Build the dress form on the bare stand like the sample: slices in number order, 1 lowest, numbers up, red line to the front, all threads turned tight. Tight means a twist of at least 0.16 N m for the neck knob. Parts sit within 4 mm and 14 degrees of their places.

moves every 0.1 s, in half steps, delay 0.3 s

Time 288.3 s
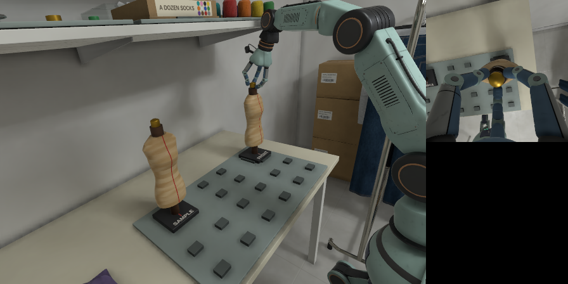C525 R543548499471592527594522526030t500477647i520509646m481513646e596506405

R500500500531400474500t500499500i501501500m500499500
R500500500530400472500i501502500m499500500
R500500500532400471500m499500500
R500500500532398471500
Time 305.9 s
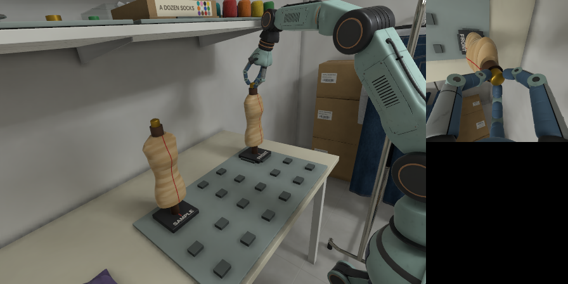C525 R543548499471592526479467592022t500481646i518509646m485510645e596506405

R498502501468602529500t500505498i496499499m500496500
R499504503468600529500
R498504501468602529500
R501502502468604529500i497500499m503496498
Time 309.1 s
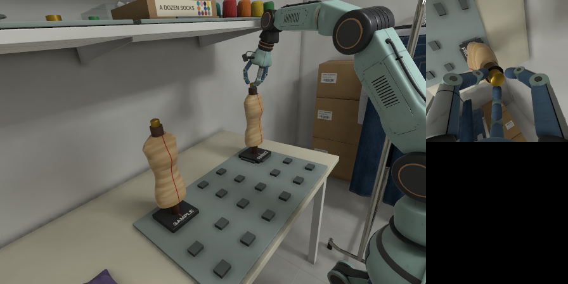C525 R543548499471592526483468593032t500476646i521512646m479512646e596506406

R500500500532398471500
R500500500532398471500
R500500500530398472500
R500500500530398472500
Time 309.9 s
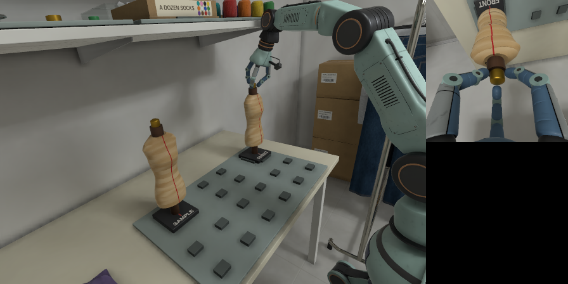C525 R543548500471592526408481465032t500476646i521512646m479512646e596506406

R500500500532400471500t500504500i496498500m504498500
R500500500532398471500
R500500500529406475500t500502500i499500500m501499500
R501500502517442483500t500501499i496497498m502499498
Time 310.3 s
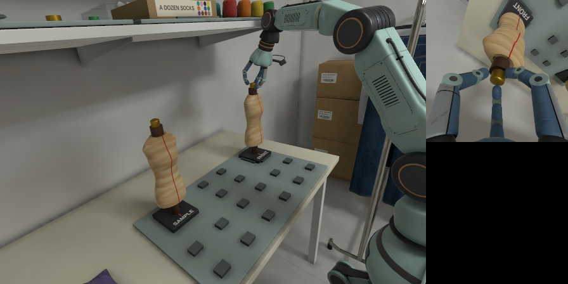C525 R543548500471592526459513410032t500476646i521512646m479512646e596506405

Rt500502498i494496496m505497497
R500500500502498499500i495497498
Rt500503499i494496498m506497498
hold
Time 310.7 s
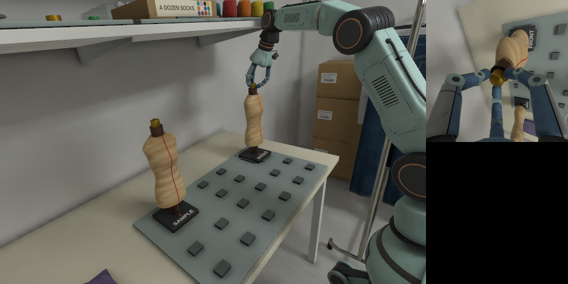C525 R543548500471592526513531406027t500479646i519511646m481510646e596506406

R498500501497508503500
R498500501488542513500
R498502501476580521500
R498502501470598528500
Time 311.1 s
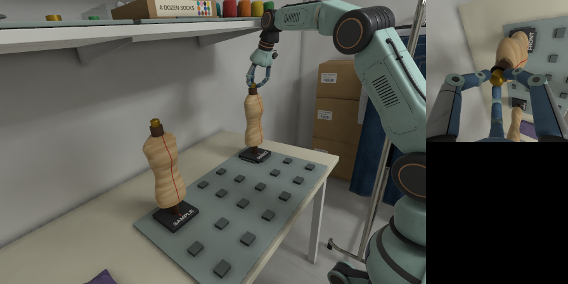C525 R543548499471592526514531406024t500481645i518511646m482510646e596506405

R499502503468602529500i492500497m504495498
R499502503466604529500i491501498m504495498
R497502503467604531500
R499500503468604530500i493499498
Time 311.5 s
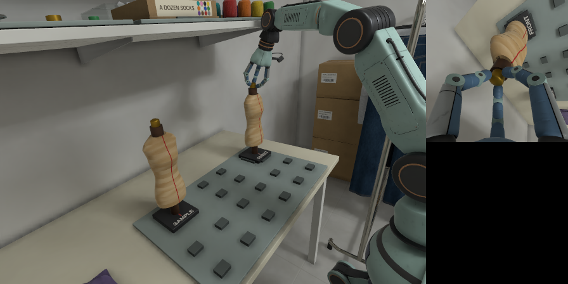C525 R543548499471592527464515408024t500481645i520506646m484512646e596506405

R500500500468602529500t500502500i496497498
R498502501468602529500m504496498
R499502503468604529500
R501502502468602529500
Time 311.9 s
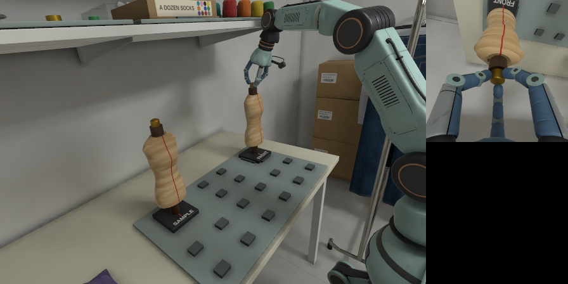C525 R543548499471592527407479470023t500482645i518508646m484512646e597506405

R500502500468600529500t500503498i495498498m501497499
R500502500466602529500
R498502501468602529500
R499500503468600529500
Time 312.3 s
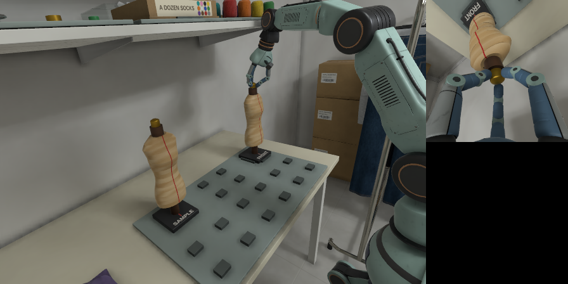C525 R543548499471592527416462539022t500481646i519506646m486512645e597506405

R501500502468600529500
R501502502468602529500
R500500500468602529500
R500500500468602529500
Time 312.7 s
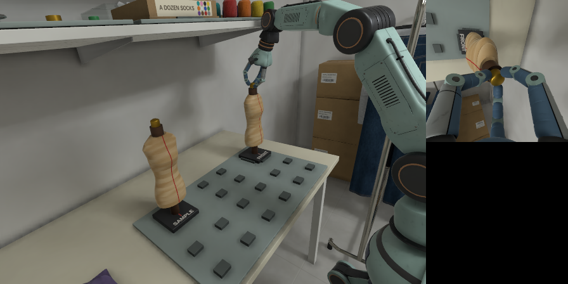C525 R543548499471592526488469594022t500481645i519504646m485511645e596506405

R500502500467600527500
R498502501467602527500t500505499i497500499m500496500
R498502501468602529500
R500502500470600528500
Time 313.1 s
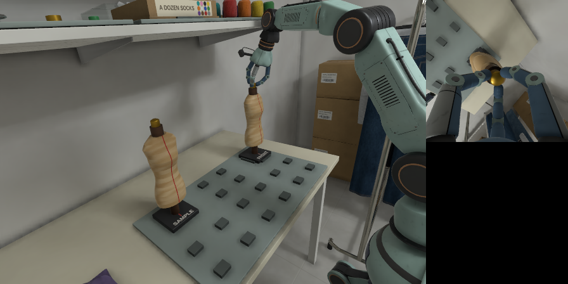C525 R543548499471592526563497578022t500480645i518504645m486512645e596506405

R501504502470600528500
R499504503468600529500t500505498m502496499
R501504502468602529500t500503498i498501499m502498499
R501502502468602529500t500501500i499500500m501499500
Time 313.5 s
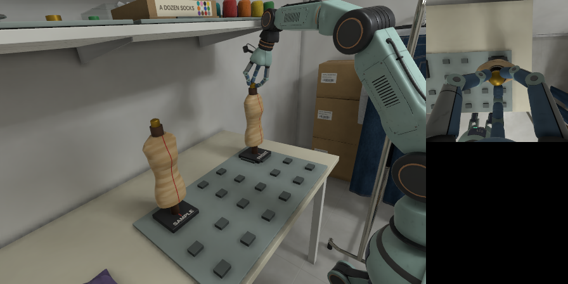C525 R543548499471592527596527510022t500481646i518504645m484511645e596506405

R500502500469596526500t500498500i501500500m500501500
R500502500480558516500t500497500i502501500m498501499
R498502501494522506500t500498500m499500499
Ri501501500
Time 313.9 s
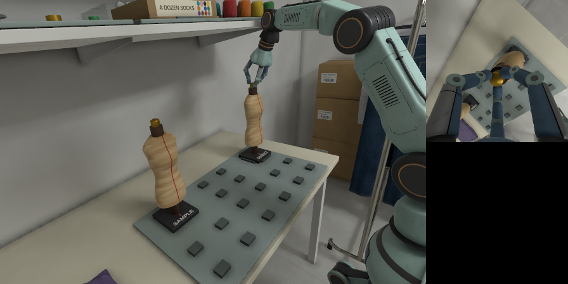C525 R543548499471592527572539443022t500481645i518504644m483511646e596506405

hold
R500498500503492497500
R500498500512456487500
R500500500524418477500
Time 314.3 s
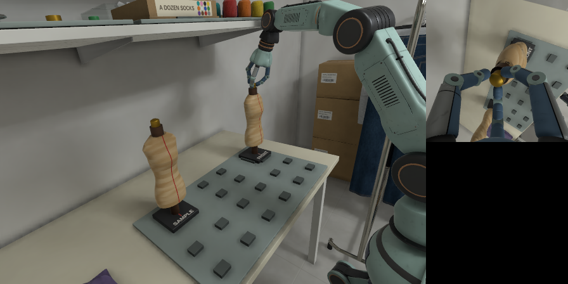C525 R543548499471592527551539423027t500479646i520504645m482512645e596506405

R500502500531402474500t500499500i501502500
R500500500533398473500t500498501i501504502m499500501
R502498499532398471500i501504501m499500501
R500500500532400471500i500503501m498500501
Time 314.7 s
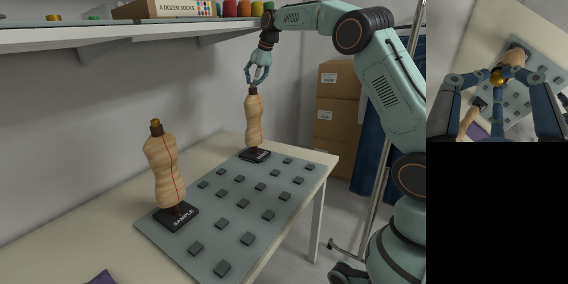C525 R543548500471592526582538457027t500478646i520505645m482512645e596506406

R500502500532398471500i500503500
R500500500532398471500
R500500500532398471500i500502501
R500500500530398472500
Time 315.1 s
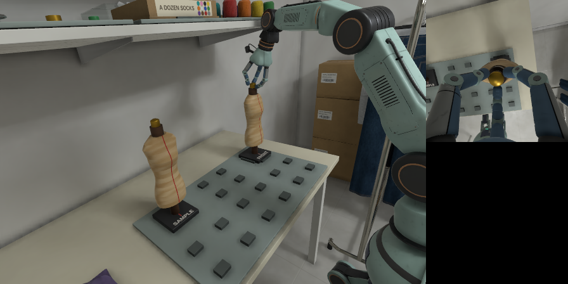C525 R543548499471592527592519534030t500477646i521509646m480512646e596506405

R500500500530400472500
R501500502530400472500i500501500
R500500500532398471500
R500500500533400473500
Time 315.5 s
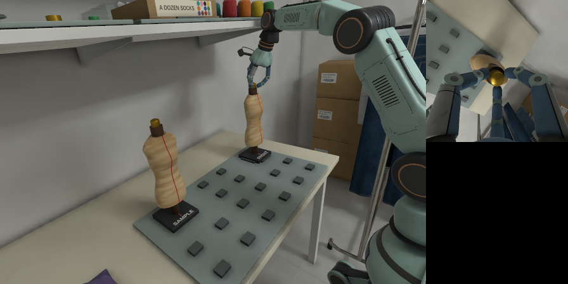C525 R543548499471592526541487590031t500477647i521511647m480512646e596506405

R500500500531400474500
R500500500530398472500
R500500500532398471500
R500500500532398471500
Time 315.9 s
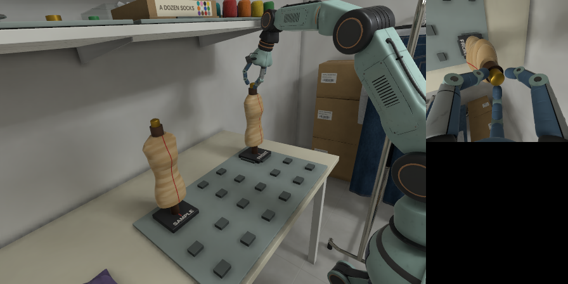C525 R543548499471592527464463586031t500477647i521512647m480512646e597506405

R500500500532398471500
R500500500532400471500
R500500500532398471500
R500500500532400471500
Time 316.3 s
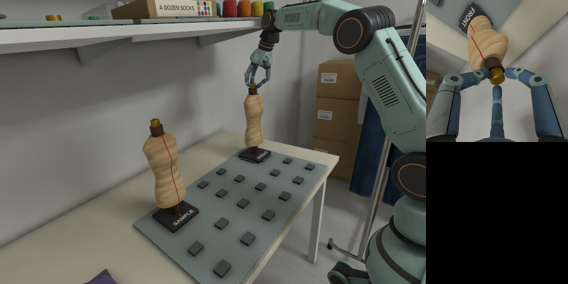C525 R543548499471592526414463534031t500477647i521512647m480512646e596506405

R500500500532398471500
R499500498532400471500
R500500500530400472500
R500500500530400472500t500504500i496498500m503497500
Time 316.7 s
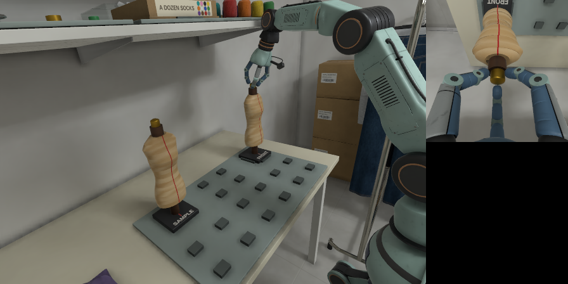C525 R543548500471592526416489447031t500477647i521512647m480512646e596506406

R501500502532398471500t500503499i496497498m504497498
R500500500529406475500t500503500i497498500m503498500
R498500501518442485500t500502499i496497498m503499499
R498500501507480495500t500504498i493495497m506497497
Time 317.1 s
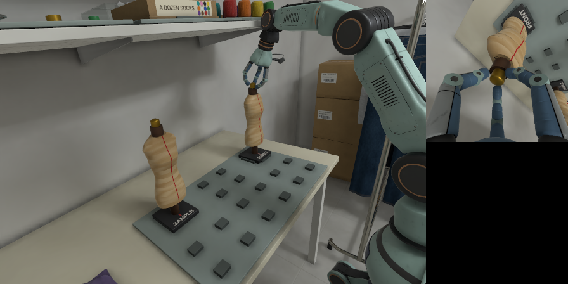C525 R543548499471592526478520405028t500479647i520512647m481511646e596506406

R500500500m506497497
Ri494496497
R500500500499508503500m505498498
R500500500488544513500
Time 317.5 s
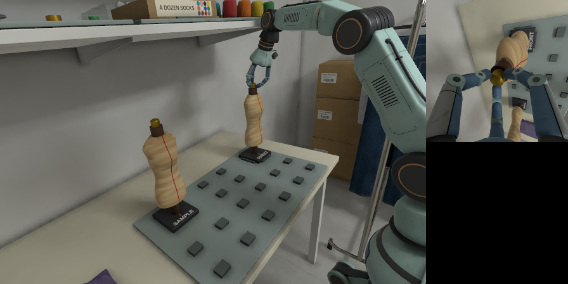C525 R543548499471592526515531406024t500481645i518511646m483510646e596506406

R498500501474582522500
R499500503468598529500m504497498
R499502503468602529500i492500498m503495498
R498502501468602529500i491501498m503495498
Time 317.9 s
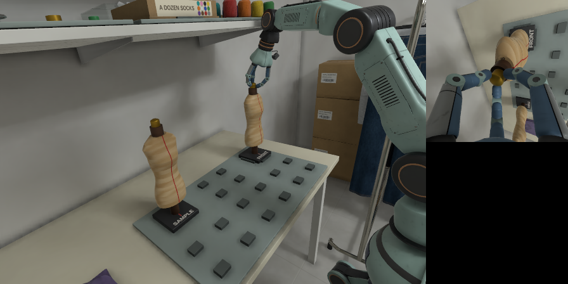C525 R543548499471592527491525404024t500481645i518510646m484511646e596506405

R496502501468602529500
R499502503468602529500i495499498m504496498
R498502501468602529500t500502500i495498498
R498502501468600529500m503498499
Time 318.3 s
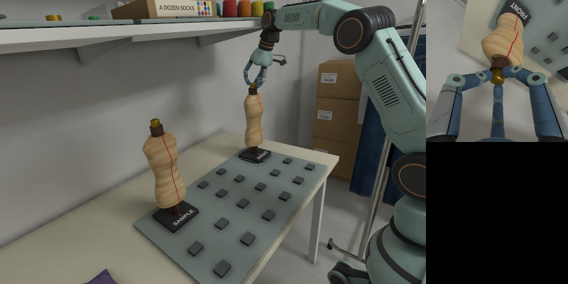C525 R543548499471592526423494436022t500482645i517508646m484511645e596506405

R499504503468600529500m502498500
R499504503468602529500
R498504501467602527500t500503499i495498498m500498500
R499504503467600527500
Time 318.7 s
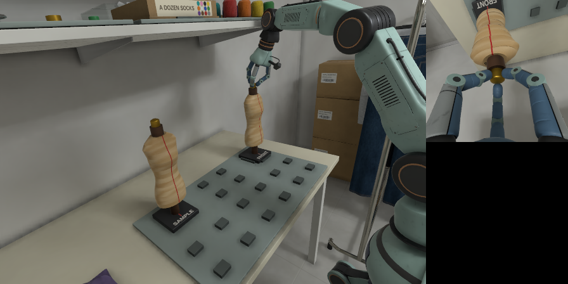C525 R543548499471592526406467510021t500482645i518507646m486510645e597506405

R499504503468600529500t500504498i496497498m499496500
R498504501468602529500
R500502500468602529500
R501502502468602529500
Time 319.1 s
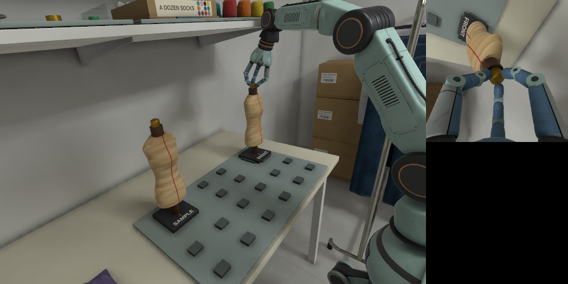C525 R543548499471592526450462578022t500481646i518506646m486511645e596506406

R499500503470600528500
R499502503468602529500i497500499m501498499
R499502503468602529500t500505498m502498499
R501502502468600529500m502497499
